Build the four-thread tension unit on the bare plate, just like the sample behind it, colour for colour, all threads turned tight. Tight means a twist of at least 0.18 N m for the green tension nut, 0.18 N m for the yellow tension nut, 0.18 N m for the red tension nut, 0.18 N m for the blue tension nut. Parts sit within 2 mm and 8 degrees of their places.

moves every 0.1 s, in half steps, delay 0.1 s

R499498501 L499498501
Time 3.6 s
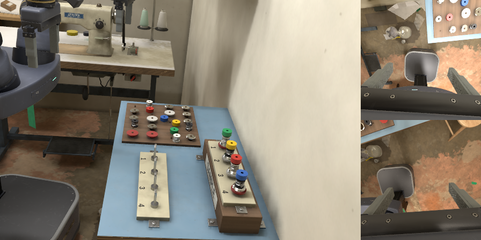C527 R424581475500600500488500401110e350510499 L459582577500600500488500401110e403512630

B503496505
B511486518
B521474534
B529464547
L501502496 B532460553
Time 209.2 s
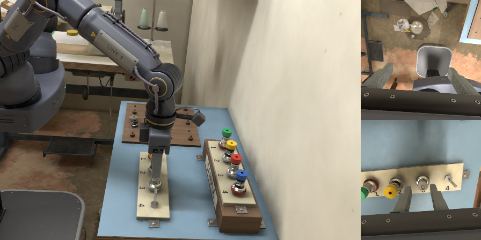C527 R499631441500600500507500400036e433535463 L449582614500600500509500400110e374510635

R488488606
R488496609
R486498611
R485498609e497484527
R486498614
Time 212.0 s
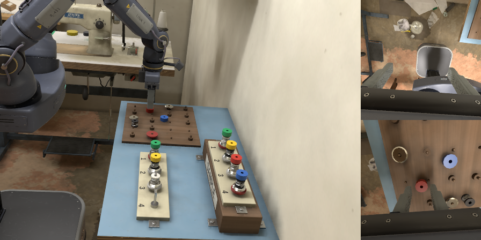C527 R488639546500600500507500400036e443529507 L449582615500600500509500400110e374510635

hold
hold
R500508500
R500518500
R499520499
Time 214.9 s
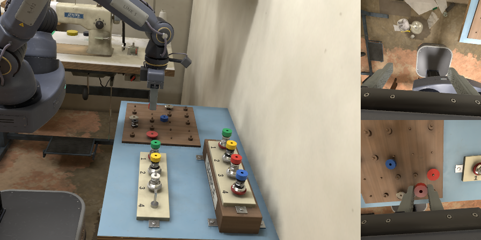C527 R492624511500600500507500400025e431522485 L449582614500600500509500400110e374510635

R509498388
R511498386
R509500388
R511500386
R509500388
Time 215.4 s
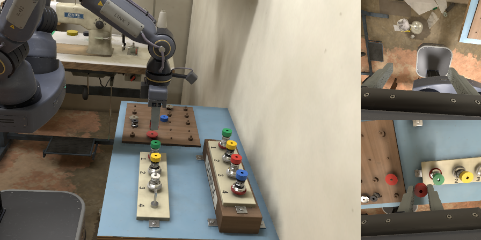C527 R495624481500600500507500400025e428524475 L449582614500600500509500400110e374510635

R509498388
R509498391
R508502395
R507506411
R505512433
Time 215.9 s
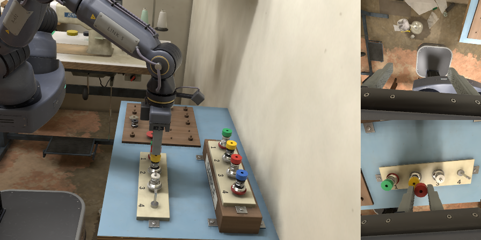C527 R498624448500600500507500400025e430531466 L449582614500600500509500400110e374510635

R502520463
R501518484
hold
hold
hold
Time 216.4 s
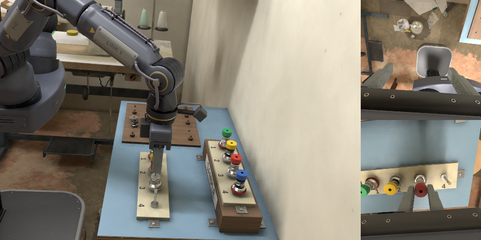C527 R499628438500600500507500400025e433536463 L449582614500600500509500400110e374510635

hold
hold
R497498503
hold
hold
R499498501
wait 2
R499502501
R497504503
R497508503
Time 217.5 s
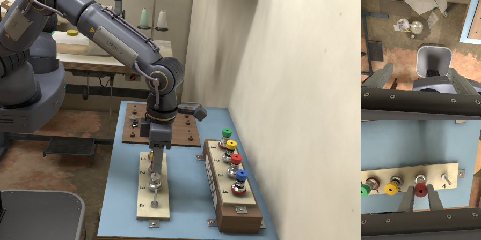C527 R499629438500600500507500400025e433536463 L449582614500600500509500400110e374510635

R499508501
R497510500
R497510500
R499508501
R499502501
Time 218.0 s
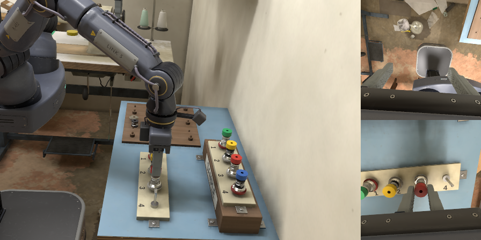C527 R499631438500600500507500400025e434537462 L449582614500600500509500400110e374510635

hold
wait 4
R499500501500502500500
R499500501500508500500
R499500501500516500500
R499500501500536500500
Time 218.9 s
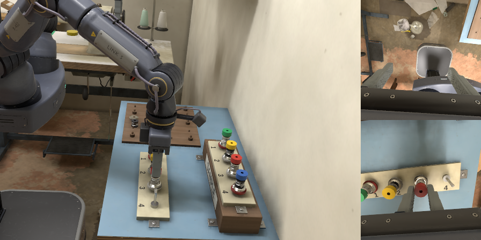C527 R499632438500600500503500400025e434537462 L449582614500600500509500400110e374510635

R499500501500560500500
R499500501500584500500
R499500501500600500500
R499500501500608500500
R499500501500610500500
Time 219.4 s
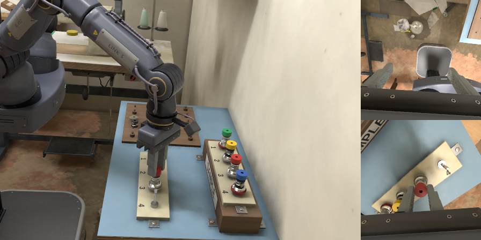C527 R499632438500600500439500421025e436536466 L449582614500600500509500400110e374510635

R497500500500610500500e509498514
R497500500500608500500
R497500500500608500500
R499500501500606500500
R499500501500606500500
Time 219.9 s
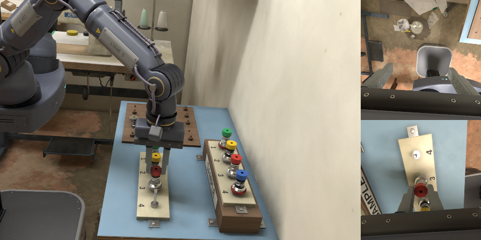C527 R499632438500600500400500509025e439535471 L449582614500600500509500400110e374510635

R497500500500610500500
R497500500500606500500
R497500500500608500500
R497500500500610500500
R497500500500604500500
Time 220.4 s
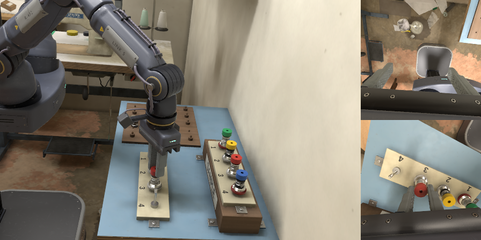C527 R499632438500600500454500589025e442535477 L449582614500600500509500400110e374510635

R499500501500586500500
R499500501500560500500
R497498500500532500500
R497498500500512500500
hold
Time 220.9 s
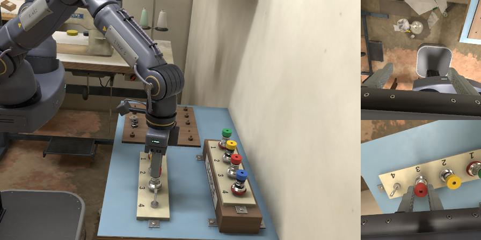C527 R499632438500600500510500599025e445536481 L449582614500600500509500400110e374510635

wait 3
R497500500
hold
hold
R497500500500498500511
R497500500500494500500
R497500500500476500500
R497500500500452500500
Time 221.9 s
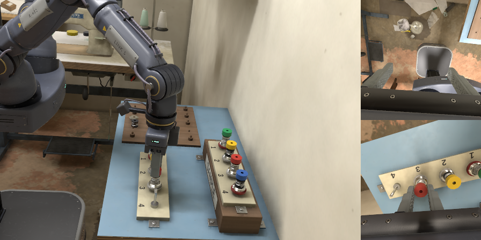C527 R499632438500600500509500600028e445536481 L449582614500600500509500400110e374510635

R497498500500424500500
R497498500500400500500
R500498500500390500500
R500498500500388500500
R499498501500388500500
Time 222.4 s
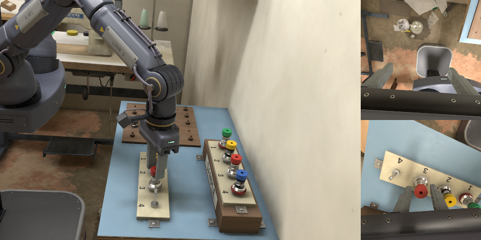C527 R499632438500600500449500586036e442535477 L449582614500600500509500400110e374510635

R499498501500386500500
R499498501500388500500
R497498500500390500500
R496500502500390500500
R497500503500388500500
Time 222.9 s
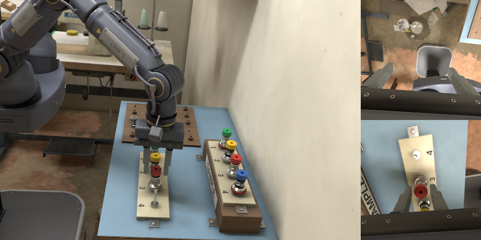C527 R499632438500600500401500489036e439535471 L449582614500600500509500400110e374510635

R499498501500386500500
R499498499500388500500
R499498499500390500500
R499500501500388500500
R499500501500390500500
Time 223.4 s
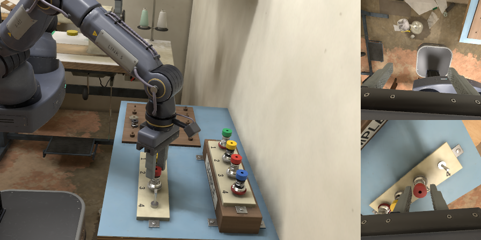C527 R499633438500600500450500414036e435536465 L449582614500600500509500400110e374510635

R499498501500390500500e486510474
R497498500500386500500
R497498500500388500500
R497500503500388500500
R499500501500388500500
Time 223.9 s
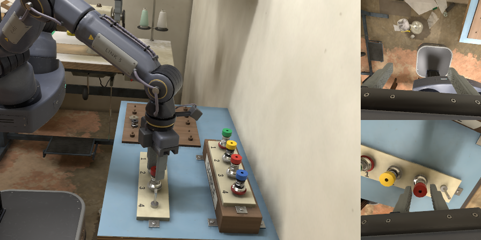C527 R499633438500600500557500418036e432538459 L449582614500600500509500400110e374510635

R499500501500390500500
R499498501500388500500
R497498500500388500500
R497498500500388500500
R499500501500388500500
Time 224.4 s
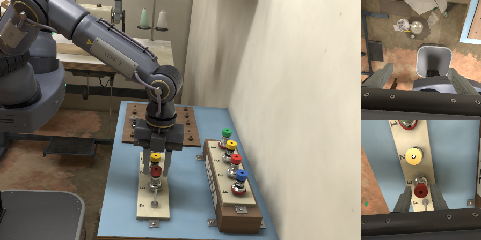C527 R499633438500600500600500507036e430541454 L449582614500600500509500400110e374510635

R499500501500390500500
R497498503500412500500
R499498501501438499500
R499498501501466499500
hold
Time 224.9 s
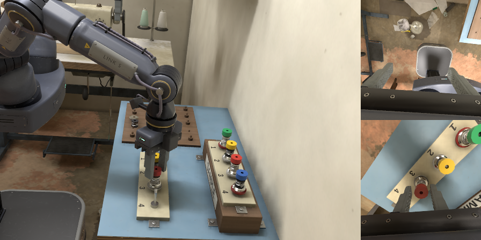C527 R499633438500600500563500577036e428544450 L449582614500600500509500400110e374510635

hold
hold
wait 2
R500498503
hold
hold
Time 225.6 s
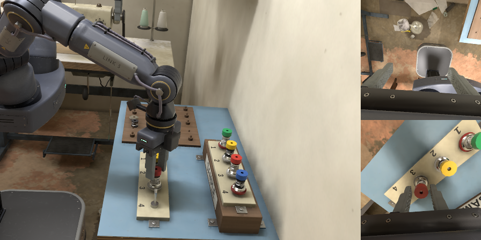C527 R499633438500600500556500583036e428544450 L449582614500600500509500400110e374510635

hold
R496498502500502500484
hold
R499496501499506499500
R499496501499516499500
R499498501500536500500
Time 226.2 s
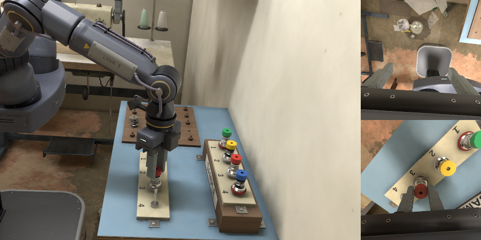C527 R499633438500600500559500581026e428544450 L449582614500600500509500400110e374510635

R499498501500560500500
R499498501500584500500
R499498501500598500490
R497498500500604500500
R497498500500606500500e507494513
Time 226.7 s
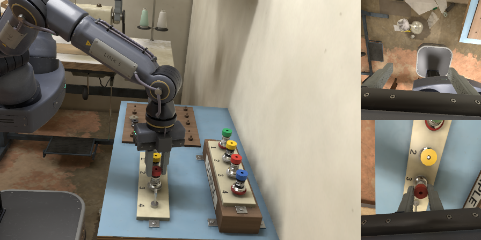C527 R499633438500600500597500525025e429542453 L449582614500600500509500400110e374510635

R497498500500606500500
R497498500500606500500
R497498500500608500500
R497498500500608500500
R497498500500606500500
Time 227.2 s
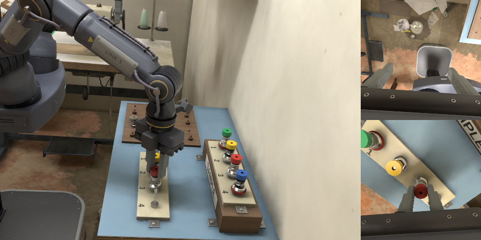C527 R499633438500600500580500441025e432539457 L449582614500600500509500400110e374510635

R497498500500606500500
R497498500500606500500
R497498500500606500500
R497498500500606500500
R499498501500606500500
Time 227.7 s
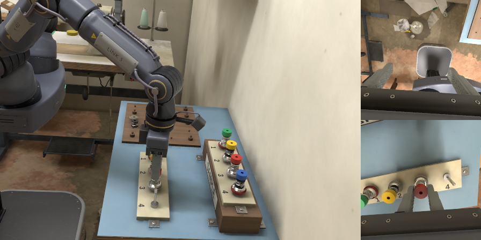C527 R499633438500600500485500401025e434537463 L449582614500600500509500400110e374510635

R499498501500604500500
R499498501500604500500
R497498500500606500500
R497498500500606500500e509498514
R499498501500606500500
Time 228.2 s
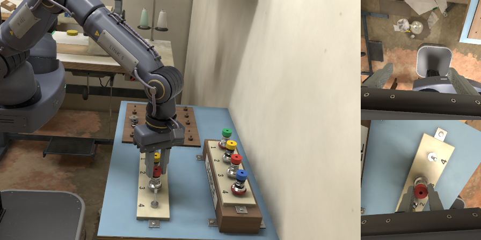C527 R499633438500600500410500457025e438536468 L449582614500600500509500400110e374510635

R499498501500608500500
R499498501500606500500
R499498501500604500500
R499498501500604500500
R499498501500606500500
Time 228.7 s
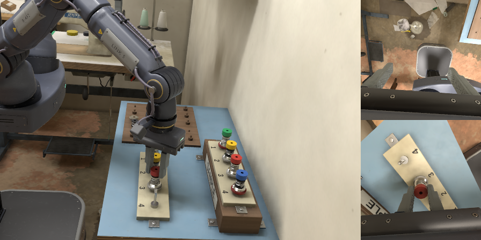C527 R499633438500600500414500551025e441536473 L449582614500600500509500400110e374510635

R499498501500608500500
R499498501500606500500
R499498501500606500500
R499498501500604500500
R499498501500582500500
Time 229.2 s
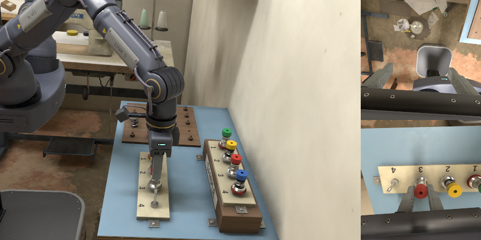C527 R499633438500600500487500599025e445536480 L449582614500600500509500400110e374510635

R499498501500562500500
R499498501500534500500
hold
hold
R499498501500498500511
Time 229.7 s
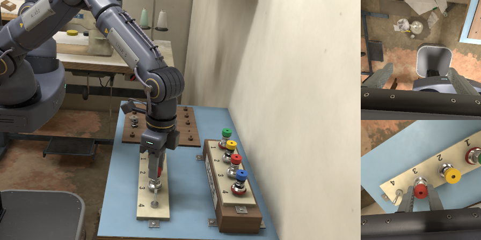C527 R499633438500600500533500594025e447537483 L449582614500600500509500400110e374510635

R499498501500492500500
R499498501500474500500
R499498501500454500500
R497498500500426500500
R497496500500402500500
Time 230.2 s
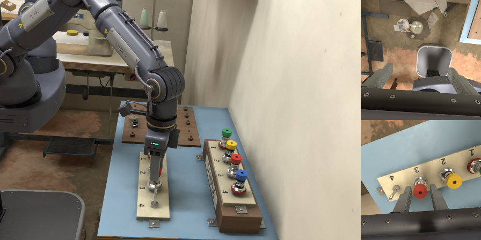C527 R499633439500600500515500599036e446537482 L449582614500600500509500400110e374510635

R496496499500392500500
R497498500500392500500
R497500500500388500500
R499498501500388500500
R499498501500392500500
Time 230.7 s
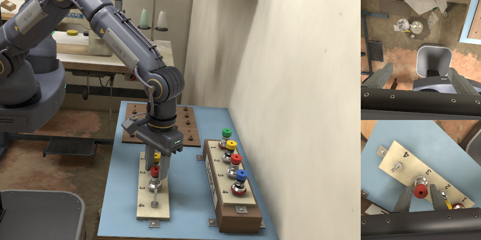C527 R499633438500600500427500569036e442536476 L449582614500600500509500400110e374510635

R497498500500390500500
R497498500500392500500
R499498501500390500500
R499498501500390500500
R497498500500390500500
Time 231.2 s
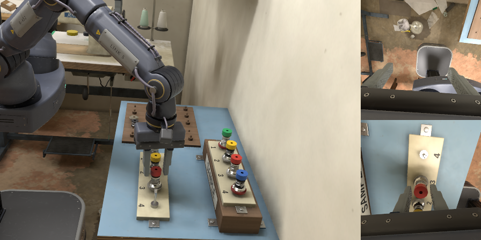C527 R499633438500600499403500475036e439536470 L449582614500600500509500400110e374510635

R497498500500390500500
R499498501501390501500
R499498501501390501500e488510472
R499498501500392500500
R497498500500390500500
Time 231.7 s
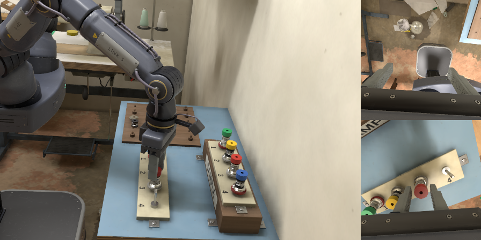C527 R499633438500600500481500402036e435537464 L449582614500600500509500400110e374510635

R499498501500390500500
R499498501500390500500
R499498501500392500500
R497498500500390500500
R497498500501388499500
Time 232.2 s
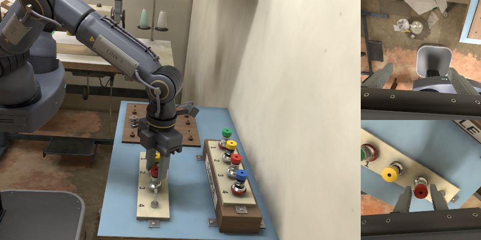C527 R499633438500600500565500424036e432539458 L449582614500600500509500400110e374510635

R499498501501388499500
R499498501500388500500
R499498501500392500500
R496498502500390500500
R499498501499390499500
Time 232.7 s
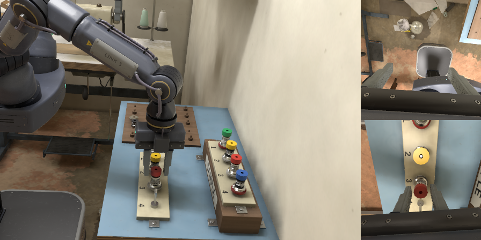C527 R499633438500600500597500526036e430542453 L449582614500600500509500400110e374510635

R499500501500392500500
R499500501500412500500
R497498500500440500500
R497496500500466500500
hold
